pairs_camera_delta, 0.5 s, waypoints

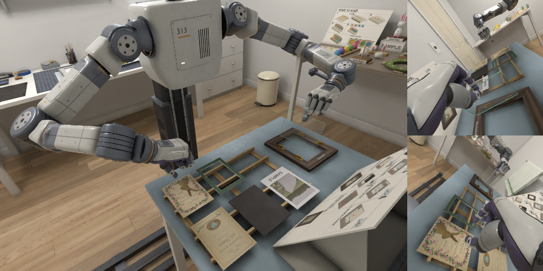R -63 94 652, 25 72 65, 78 -54 31, 19, tips 15 23 125, 15 70 125, 6 44 75, -10 40 66, -21 39 59. L 361 -61 810, -35 90 26, 66 4 75, 0, tips 16 -46 122, 16 -59 124, 7 -45 63, -10 -43 56, -22 -42 51. Base. Camera 571, -7 -82 -57

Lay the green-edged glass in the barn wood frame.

R: position x=+0 y=+0 z=+0 grip=+1 thumb thumb_x=+0 thumb_y=+0 thumb_z=+0 index index_x=+0 index_y=+0 index_z=+0 middle middle_x=+0 middle_y=+0 middle_z=+0 ring ring_x=+0 ring_y=+0 ring_z=+0 little little_x=+0 little_y=+0 little_z=+0 | L: position x=+4 y=+17 z=+16 rotation rx=-9.7 ry=+3.2 rz=+7.4 thumb thumb_x=+1 thumb_y=-6 thumb_z=-3 index index_x=+1 index_y=+6 index_z=-2 middle middle_x=+0 middle_y=+0 middle_z=+1 ring ring_x=+0 ring_y=+0 ring_z=+0 little little_x=+0 little_y=+0 little_z=+0 | base forward=+0 left=+0 turn_left=+0.0
